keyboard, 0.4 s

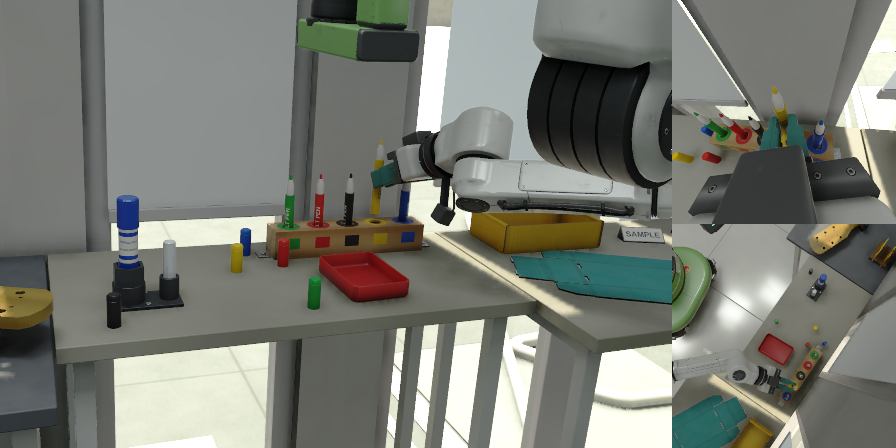R 97 296 1216, -53 45 72, 81 0 59, 13. Camera 420, 2 30 95, 100 -7 0

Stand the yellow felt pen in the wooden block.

> d1 f15 s2 e1 x13
